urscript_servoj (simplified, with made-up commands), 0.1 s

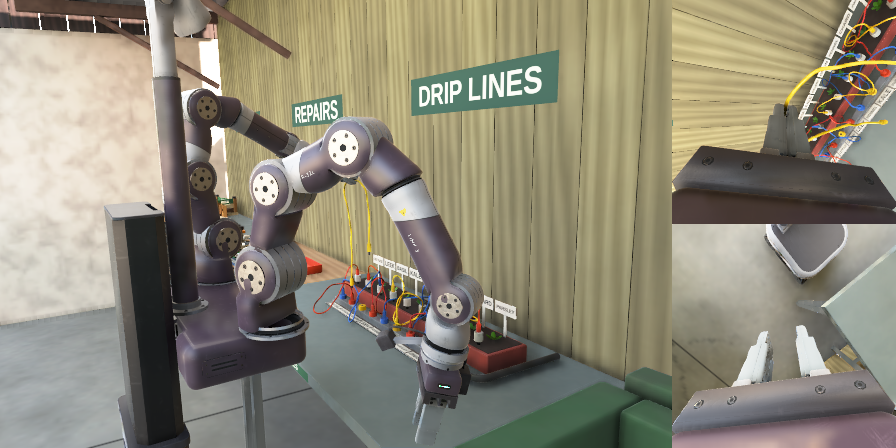R joints 61 14 40 97 -1 41 -29, 204 -449 181, -12 19 -97, 52 85 10, 32. L joints 15 -19 18 119 84 15 5, 483 243 514, 88 -3 -47, -47 -12 -88, 4. Torso joints 801. Base. Camera -248 -1028 636, 46 87 -17, 88 -47 -4
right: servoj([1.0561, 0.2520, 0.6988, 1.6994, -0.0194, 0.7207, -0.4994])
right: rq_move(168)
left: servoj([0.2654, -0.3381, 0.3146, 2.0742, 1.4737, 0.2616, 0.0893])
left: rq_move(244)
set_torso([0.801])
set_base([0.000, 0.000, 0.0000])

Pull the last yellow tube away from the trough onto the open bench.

left: servoj([0.1157, -0.3362, 0.3354, 2.1445, 1.5666, 0.1295, 0.0151])
left: rq_move(254)
